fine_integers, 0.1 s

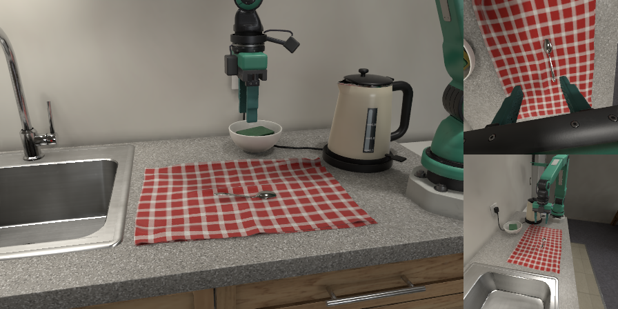R 381 213 188, 0 0 -100, -71 71 0, 60. Camera -6 842 400, 52 -76 -38, -83 -56 -1
38110,21279,18786,12006,-29027,1,6040

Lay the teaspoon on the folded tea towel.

done
